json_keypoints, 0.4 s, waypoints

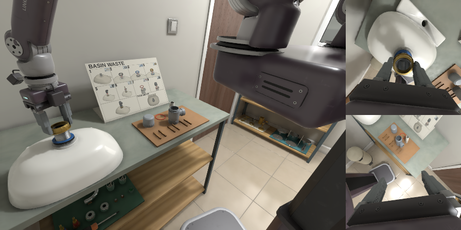R 318 -139 419, 26 35 -90, 94 -31 15, 94. L 316 593 171, 0 1 -100, 70 -72 0, 53. Camera -181 443 458, 78 -37 -50, -39 -92 6
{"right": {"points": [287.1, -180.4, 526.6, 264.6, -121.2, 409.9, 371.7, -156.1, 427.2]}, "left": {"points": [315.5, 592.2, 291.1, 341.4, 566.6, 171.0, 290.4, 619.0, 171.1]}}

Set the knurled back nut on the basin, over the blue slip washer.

{"right": {"points": [287.0, -180.1, 526.7, 264.5, -120.9, 409.9, 371.7, -155.7, 427.3]}, "left": {"points": [315.1, 591.7, 288.4, 338.0, 569.6, 168.3, 293.2, 615.6, 168.5]}}
